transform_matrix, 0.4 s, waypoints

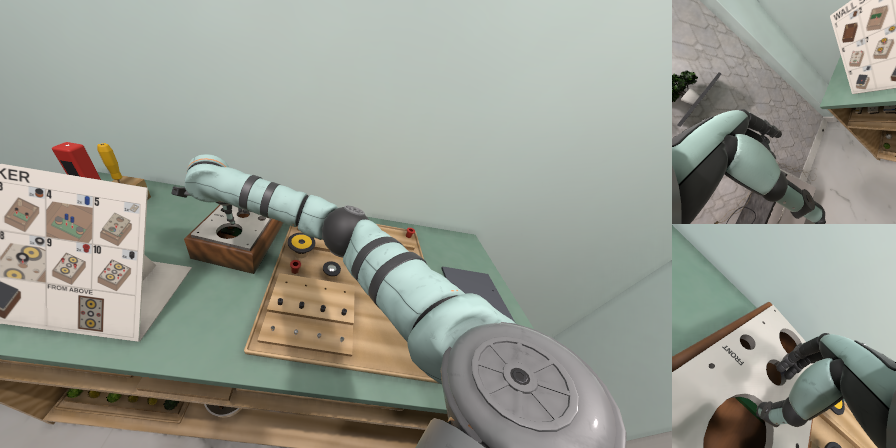R 711 -260 102, 4 -5 -100, 63 -77 6, 41, tips 13 12 104, 17 66 106, 3 66 105. L 480 453 317, 13 3 -99, -97 -20 -14, 61, tips 13 11 103, 13 -89 104, 5 -37 63. Base. Head -43 29. Camera 184 -61 527, 51 -60 -62, -66 -73 16
right matrix: 0.773 0.633 0.044 0.711 0.635 -0.771 -0.048 -0.260 0.003 0.065 -0.998 0.102; gripper: 0.041; thumb: 0.013 0.012 0.104; index: 0.017 0.066 0.106; middle: 0.003 0.066 0.105
left matrix: 0.204 -0.970 0.135 0.480 -0.979 -0.203 0.026 0.453 0.002 -0.137 -0.991 0.317; gripper: 0.061; thumb: 0.013 0.011 0.103; index: 0.013 -0.089 0.104; middle: 0.005 -0.037 0.063
base: 0.000 0.000 0.000
head: -0.749 0.501

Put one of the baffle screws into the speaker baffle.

right matrix: 0.773 0.633 0.043 0.711 0.635 -0.771 -0.047 -0.259 0.003 0.064 -0.998 0.107; thumb: 0.014 0.012 0.104; index: 0.018 0.066 0.106
left matrix: 0.203 -0.968 0.146 0.480 -0.979 -0.202 0.025 0.452 0.005 -0.148 -0.989 0.317; index: 0.014 -0.089 0.104; middle: 0.005 -0.037 0.064
head: -0.747 0.501
